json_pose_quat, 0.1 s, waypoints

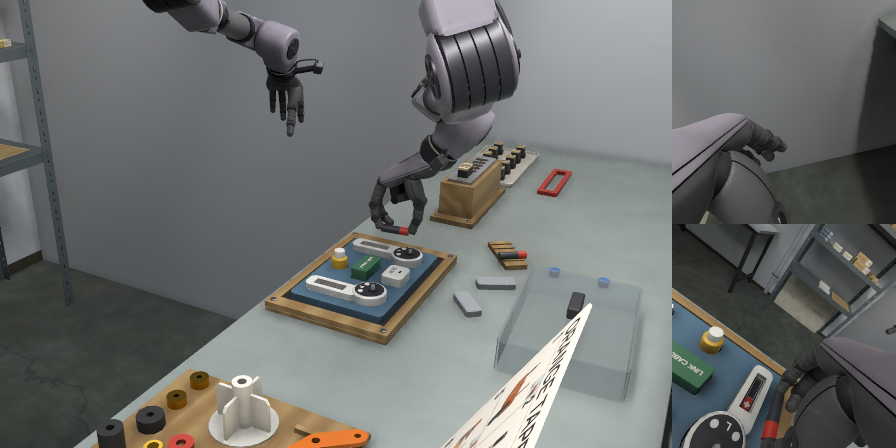R 222 -266 72, 0 0 -100, 43 90 0, 38, tips 15 19 124, 23 78 125, 5 66 124, -12 42 56, -28 40 52. L 622 -33 134, 0 0 -100, -100 0 0, 96, tips 15 12 123, 26 -105 124, 5 -106 125, -16 -106 122, -40 -102 103. Base. Camera -933 -231 569, 92 6 -40, 7 -100 1
{"right": {"position": [0.222, -0.266, 0.072], "rotation": [0.000, 0.222, 0.975, -0.001], "gripper": 0.038, "thumb": [0.015, 0.019, 0.124], "index": [0.023, 0.078, 0.125], "middle": [0.005, 0.066, 0.124], "ring": [-0.012, 0.042, 0.056], "little": [-0.028, 0.040, 0.052]}, "left": {"position": [0.622, -0.033, 0.134], "rotation": [0.000, 0.707, -0.707, 0.000], "gripper": 0.096, "thumb": [0.015, 0.012, 0.123], "index": [0.026, -0.105, 0.124], "middle": [0.005, -0.106, 0.125], "ring": [-0.016, -0.106, 0.122], "little": [-0.040, -0.102, 0.103]}, "base": [0.000, 0.000, 0.000]}

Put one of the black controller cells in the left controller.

{"right": {"position": [0.211, -0.231, 0.060], "rotation": [0.000, 0.264, 0.965, -0.001], "gripper": 0.024, "thumb": [0.017, 0.033, 0.122], "index": [0.022, 0.065, 0.123], "ring": [-0.011, 0.042, 0.057], "little": [-0.027, 0.040, 0.051]}}
